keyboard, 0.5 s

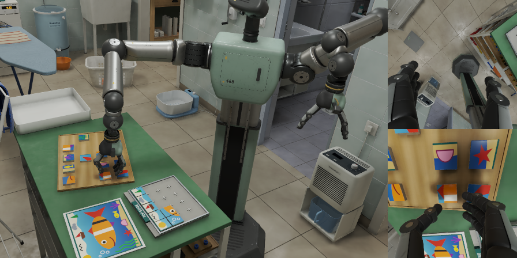R -282 945 1228, -11 99 -2, 93 11 34, 40, tips 0 -30 145, 23 27 147, 0 28 147, -23 28 147. L 491 621 1107, 0 100 0, -98 0 20, 126, tips 0 76 145, 23 -74 147, 0 -74 147, -23 -74 147. Base. Camera 1003, 4 51 86, 100 -7 0

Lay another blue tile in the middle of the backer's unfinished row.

R> a16 f8 w11 e1 x1
